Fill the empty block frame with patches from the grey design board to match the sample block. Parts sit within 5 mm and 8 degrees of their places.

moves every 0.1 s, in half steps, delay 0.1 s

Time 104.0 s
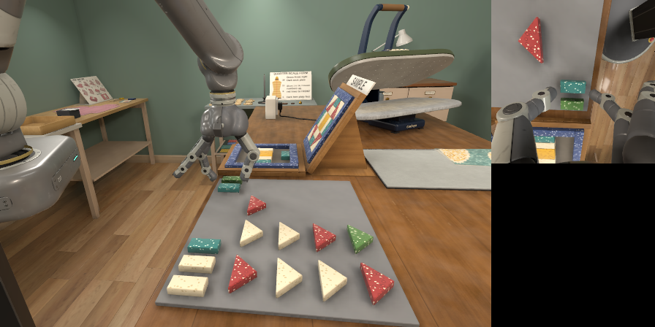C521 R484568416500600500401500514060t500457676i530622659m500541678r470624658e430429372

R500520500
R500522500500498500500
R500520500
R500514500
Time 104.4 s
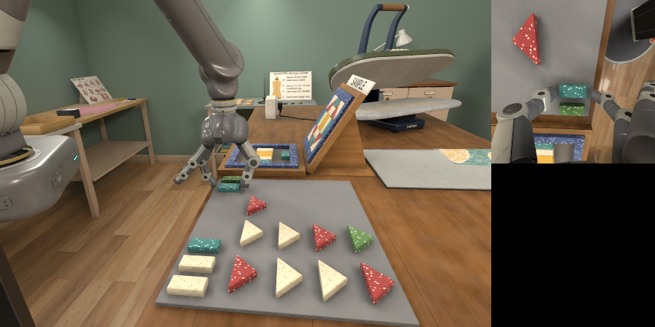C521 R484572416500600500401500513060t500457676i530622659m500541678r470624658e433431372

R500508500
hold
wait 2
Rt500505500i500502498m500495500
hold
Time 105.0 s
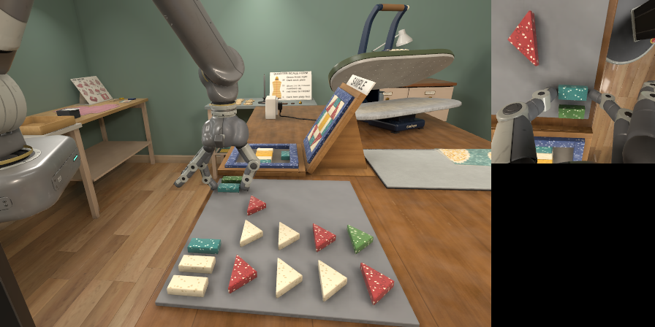C521 R484573416500600500401500513060t500457676i530622659m500540678r470624658e434431372

Rt500505500m500495500
Rt500506500i500503497m500495500
Rt500502499m500497499
Rt500503499i500501499m500495499r500498502
Rt500502499i500499501r500496504
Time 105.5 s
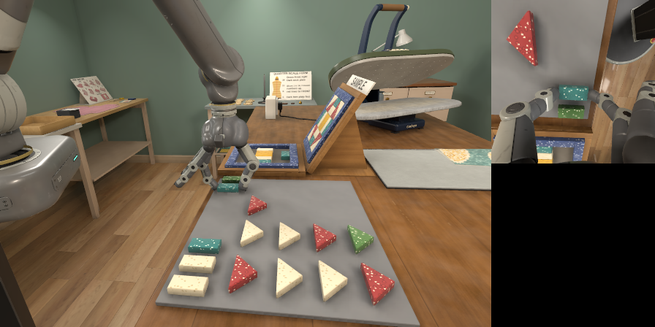C521 R484573416500600500401500513052t500462676i530621661m500537678r470624658e434431372

R500498500t500504499i500498502m500494499r500495504
R500492500i500498502r500495504
R500486500r500496503
R501476503i500498501r500495504
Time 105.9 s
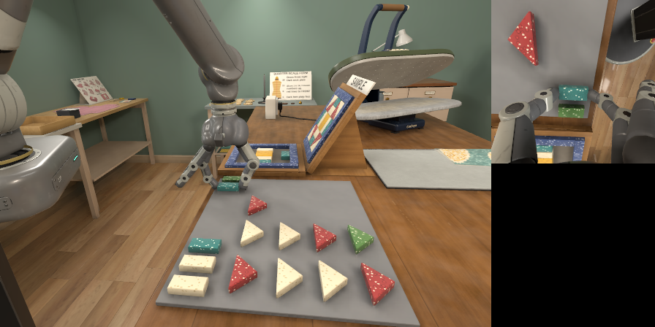C521 R484572416500600500401500513052t500462676i530617663m500537678r470618663e433430372

R504466508
R508462521
R515462538
R522470557
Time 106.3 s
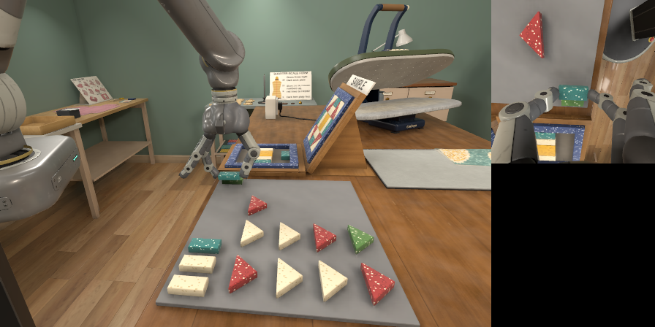C521 R486564421500600500401500513052t500462676i530611668m500537678r470614666e430429373

R527484574
R532494584
R536498591
R536500593
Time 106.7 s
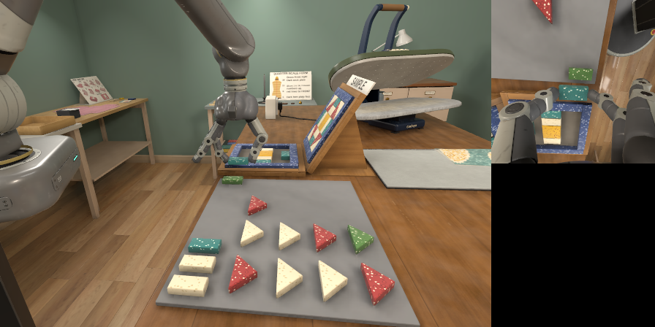C521 R493561439500600500401500513052t500462676i530611668m500537678r470614666e438434381

R536500593
R536500593
R536500593
R536502593
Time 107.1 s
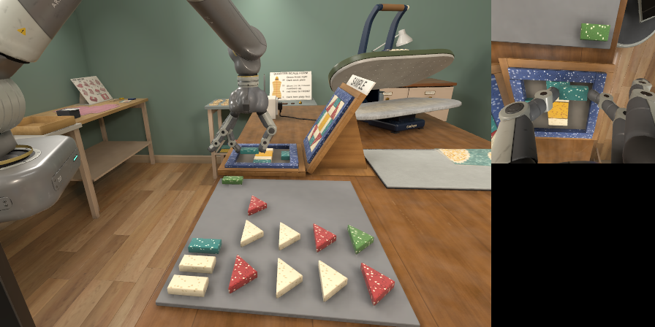C521 R501561460499600500401500513052t500462676i530611668m500537678r470614666e446444393

R536506593
R534512591
R532516584
R528518572
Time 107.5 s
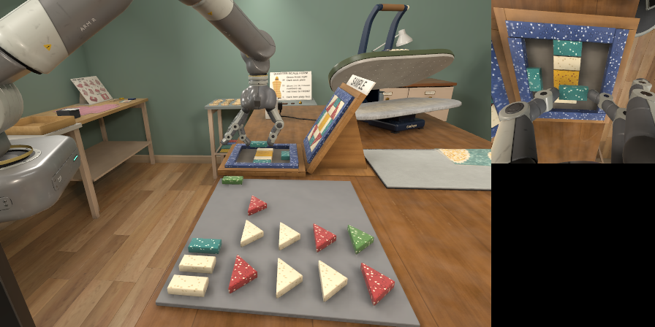C521 R508564480499600499401499513052t500462676i530611668m500537678r470614666e453458407

R524516558
R516512541
R509508524
R505502512
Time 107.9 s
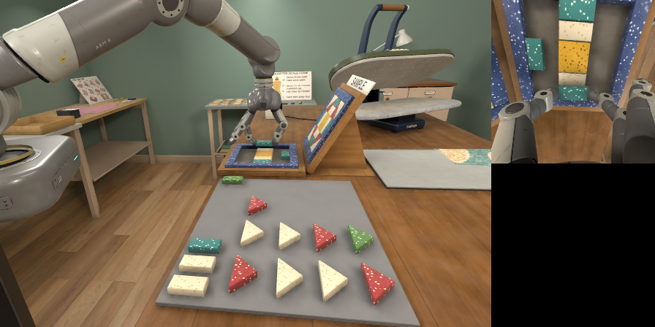C521 R512567490500600500401500513052t500462676i530611668m500537678r470614666e454467416

R503500503501502498500
hold
hold
hold
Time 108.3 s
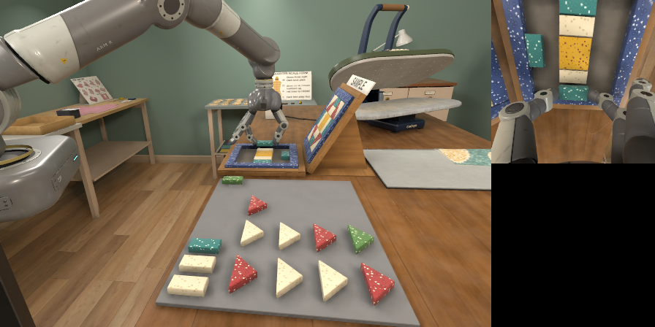C521 R513567490500600500401500514052t500462676i530611668m500537678r470614666e454467416

hold
R500502500t500503500m500495499
R502506501t500502500i500506495r500501499
R503512499i500507495
R501516498m500496500
R500516500i500507495
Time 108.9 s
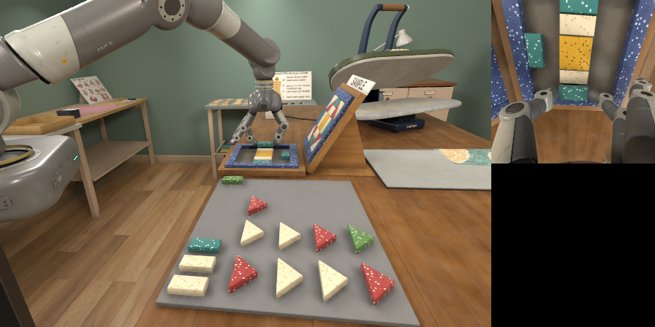C521 R513569490500600500401500514052t500462676i530613667m500537678r470614666e455468416

R500514500
R500512500r500501499
Ri500502498
R500502500i500501499
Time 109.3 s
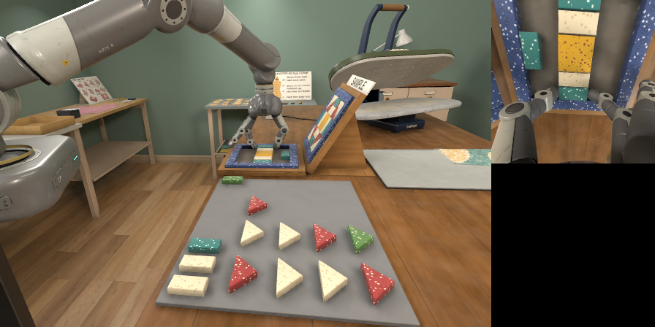C521 R513572490500600500401500514052t500462676i530618662m500537678r470615665e455470417

Rr500501499
Ri500498501
hold
Rt500502499i500499501m500497499
Rt500501500i500501499m500499500
Rt500499500i500502499m500501500
Rt500498500m500502500
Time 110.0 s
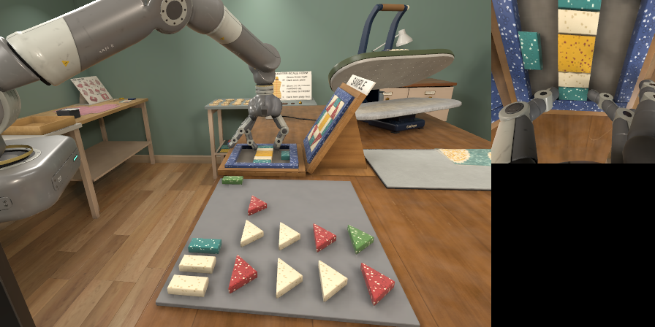C521 R513572490500600500401500514052t500461676i530618663m500537678r470616664e455470417

Rt500496500m500504500
hold
Rm500503500
Rm500503500
R500498500
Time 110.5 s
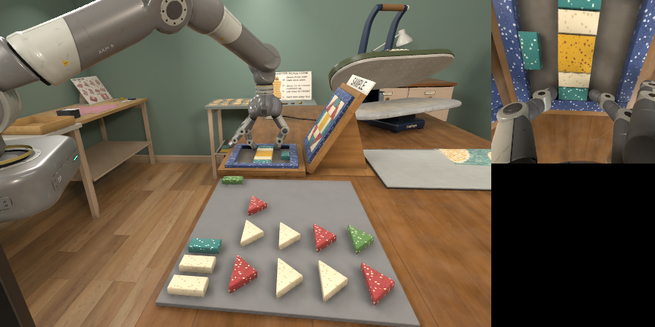C521 R513572490500600500401500514060t500458676i530619662m500540678r470616664e455470417

R500490500
R499478497i500501499r500502498
R498468493i500503497m500499500r500505496
R497462484i500504496r500507495
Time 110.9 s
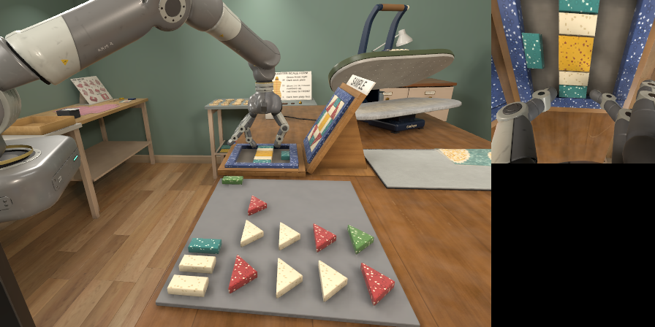C521 R513568489501600500401501514061t500457676i530619662m500542678r470618662e454467416

R493464468r500506496
R487472450r500503497
R480484431r500501499
R477494415r500502498
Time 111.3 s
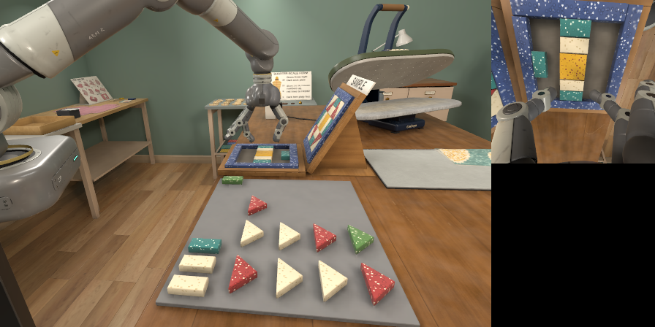C521 R510562479501600500401501514060t500457676i530619662m500541678r470621660e452457407

R475498406r500505496
R474498404i500508493
R472500401r500502498
R473500399i500505496
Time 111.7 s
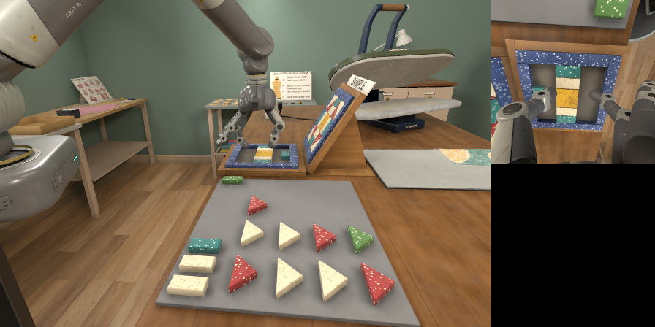C521 R504561458501600500401501514060t500457676i530623658m500541678r470625657e447444392

R472500401
R473500401
R473500401
R473498401499500502500
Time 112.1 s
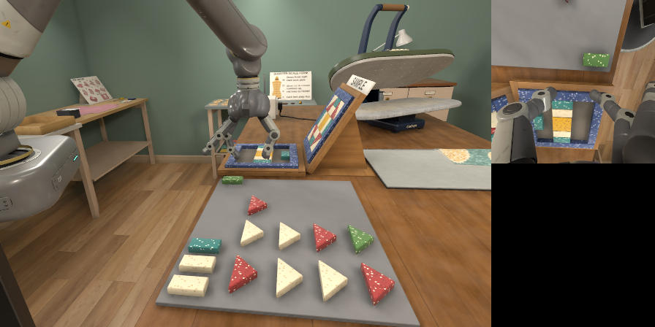C521 R498562436501600500401501514060t500457676i530624657m500541678r470625657e439435380

R473498401
R473500401
R473500401
R474500402
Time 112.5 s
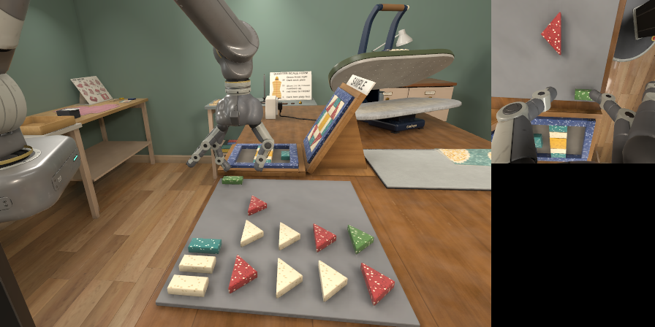C521 R491561414501600501401501514060t500457676i530624657m500541678r470625657e429428370

R474500402
R473500401
R473500401
R473500399
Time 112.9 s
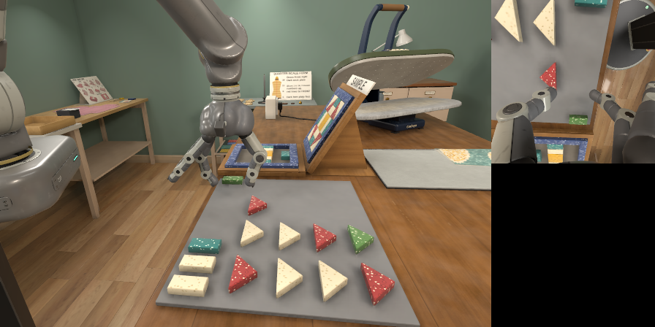C521 R485561392501600500401501514060t500457676i530624657m500541678r470625657e420424363

R473504401
R474510402
R475514408
R477518415e486502466
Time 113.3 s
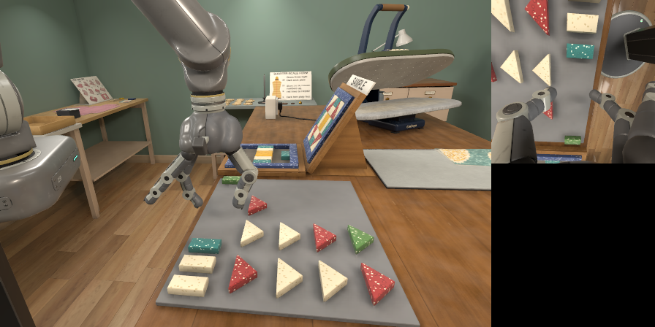C521 R479563370501600501401500514060t500457676i530624657m500541678r470625657e413422357

R482518431e492506460
R485514447e495508463
R492510466e496506473
R495506482e500504485
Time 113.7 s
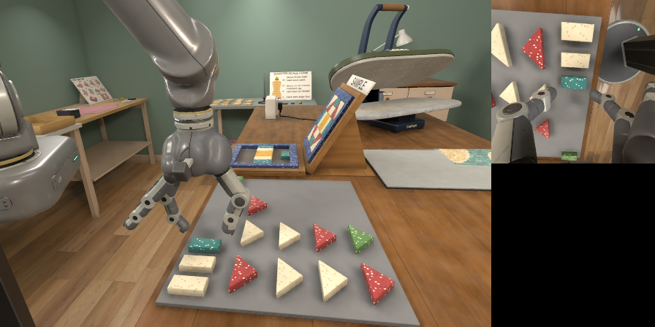C521 R476567358500600501401500514060t500457676i530624657m500541678r470625657e411423349

R498502493
hold
hold
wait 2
R500508500
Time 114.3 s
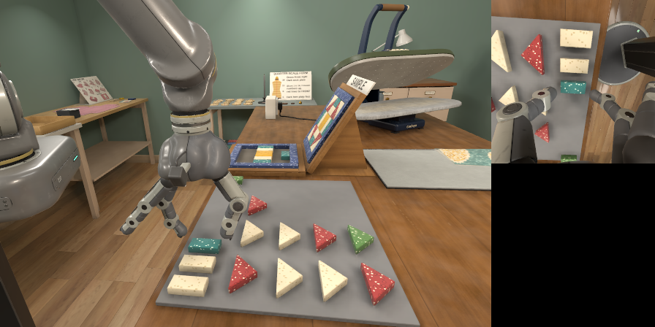C521 R476567357500600500401500514060t500457676i530624657m500541678r470625657e411423349

R499516502499500502500e514510483
R499522502e515514478
R500522500e517512480
R500518500
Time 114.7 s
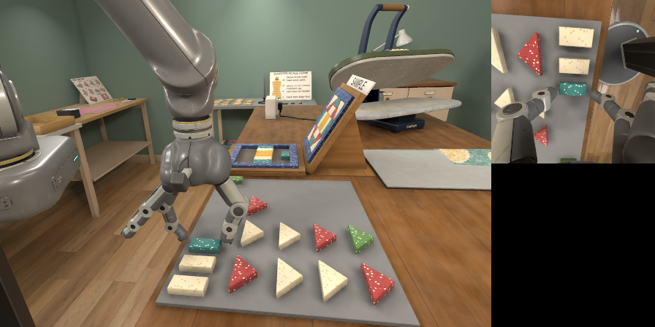C521 R476571357499600500401499514060t500457676i530624657m500541678r470625657e415426345

R500514500
R500510500
hold
hold
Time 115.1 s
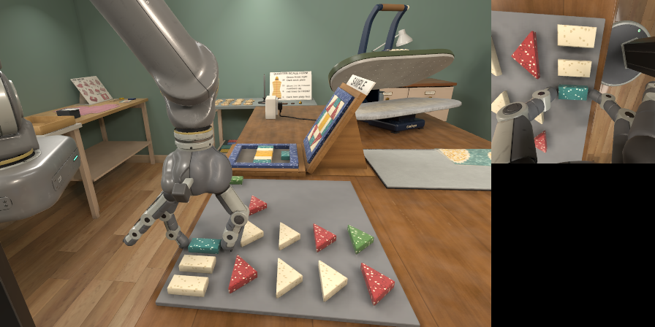C521 R476573357499600500401500514060t500457676i530624657m500541678r470625657e416427344

hold
Rt500504500m500496500
Rt500505500m500495500
Rt500505500m500495500
Rt500505500m500495500
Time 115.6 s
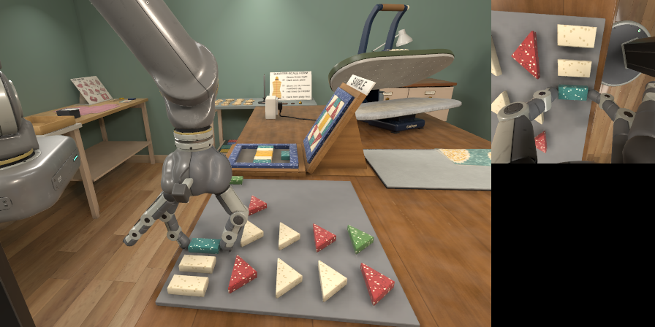C521 R476573357500600500401500514054t500460676i530624657m500537678r470625657e416427344

Rt500501500m500499500
Rt500503499i500498501m500495499r500498502
Ri500496504r500494505
R500500500t500504499i500493506r500493506
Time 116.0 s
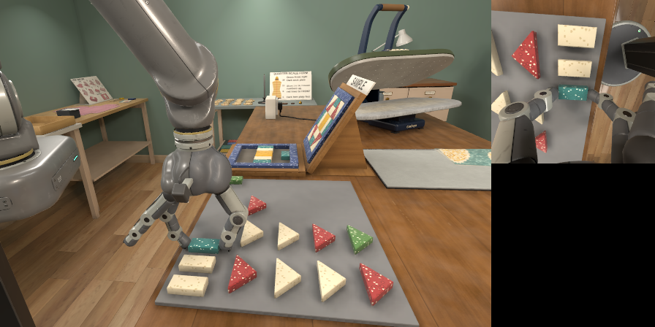C521 R476573357500600500401500514052t500461676i530622659m500536678r470623659e416427344

R500496500i500492506m500495499
R500488500i500494504r500494504
R500480500i500496503e482496496
R500472506500502500500i500496503r500496503e477494495
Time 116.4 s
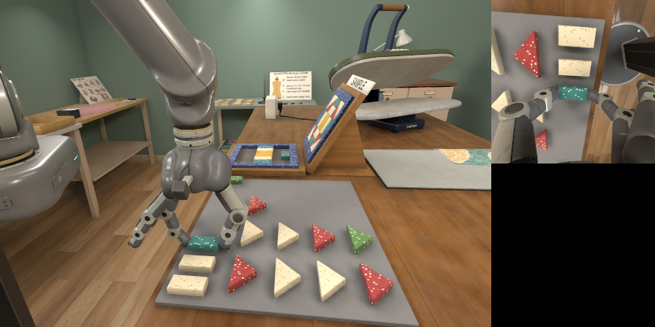C521 R476571357499600500401499514052t500461676i530615665m500536678r470614665e414426344

R502464513500506500500r500496503
R505462531500512500500
R508464549500518500500
R511476566500524500500
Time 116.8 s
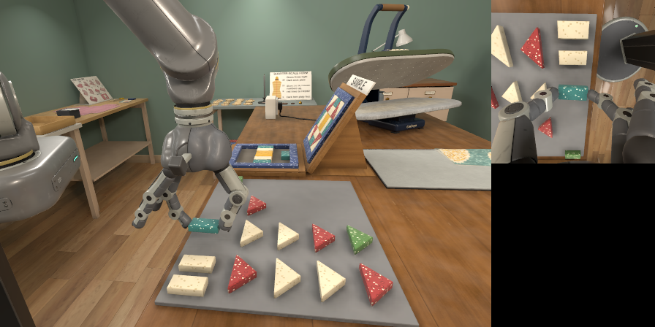C521 R477563364500600500403500522052t500461676i530611667m500536678r470611668e410423349

R512488581502530501500
R513496590502534501500
R512500594500536500500
R514500597500536500500
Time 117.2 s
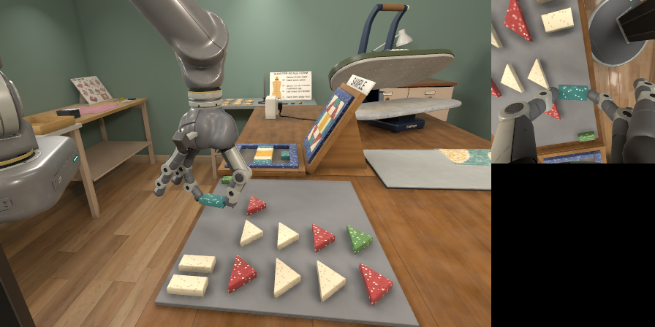C521 R479561383499600500411500546052t500461676i530611667m500536678r470611668e415423356

R514500597503536499500
R514500595503536499500
R512500594500536500500
R514500595500536500500
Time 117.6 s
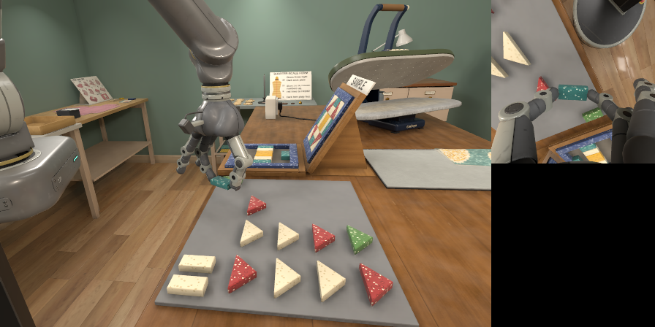C521 R482561404500600500428500569052t500461676i530611667m500536678r470611668e422425364

R514500595503536499500
R512500594503536499500
R512500596500536500500
R514500597500536500500
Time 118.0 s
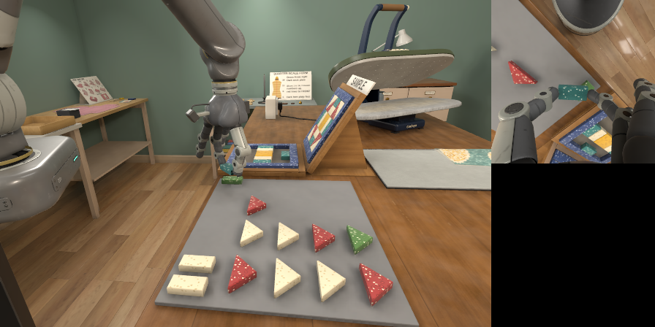C521 R486561426500600500450500587052t500461676i530611667m500536678r470611668e430429374

R514500595501536498500
R514498595501536498500
R514500597503536499500
R514504597502536501500
